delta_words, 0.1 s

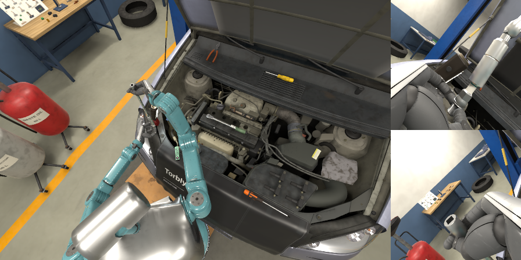R -333 610 539, -98 21 2, 5 10 99, 0, tips 9 52 118, 19 39 119, 6 47 61. L -301 964 551, 93 9 37, 36 9 -93, 2, tips 19 -34 106, 19 -57 108, 7 -45 63. Base. Camera 2006, -6 88 48, 100 7 0

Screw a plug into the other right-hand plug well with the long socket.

R up 2 tipaway 1 tipleft 1 open 1t510527482i503486491m500499501 L up 1 tipaway 1 tipleft 1 close 2t500494497i501506497m500500500 B500500500
